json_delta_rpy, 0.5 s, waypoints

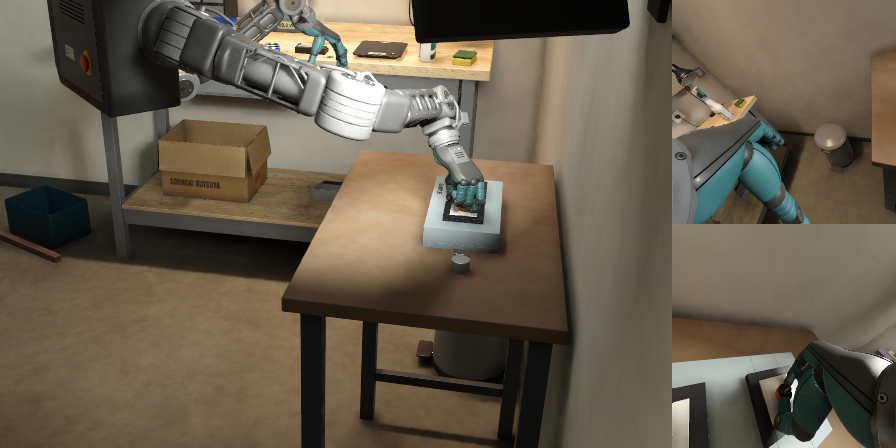R 514 -492 55, 0 0 -100, -7 -100 0, 9, tips 15 31 107, 18 63 109, 7 46 62, -11 43 55. L 632 187 187, 0 0 -100, -100 0 0, 96, tips 15 12 123, 21 -106 124, 4 -106 125, -13 -107 122. Base. Camera -580 -1599 740, 52 74 -42, 82 -57 1

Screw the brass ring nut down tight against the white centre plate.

{"right": {"position": {"x": -6.0, "y": -5.2, "z": 28.8}, "rotation": {"roll": 0.0, "pitch": 0.0, "yaw": 0.1}, "grip": 0.32, "thumb": {"thumb_x": 0.5, "thumb_y": -14.6, "thumb_z": 0.6}, "index": {"index_x": -1.2, "index_y": 15.0, "index_z": -1.7}, "middle": {"middle_x": 0.0, "middle_y": -0.7, "middle_z": 6.9}, "ring": {"ring_x": 0.0, "ring_y": -1.0, "ring_z": 5.6}}, "left": {"position": {"x": -0.2, "y": 0.4, "z": 0.0}}, "base": {"forward": -0.1, "left": 0.1, "turn_left": 0.0}}
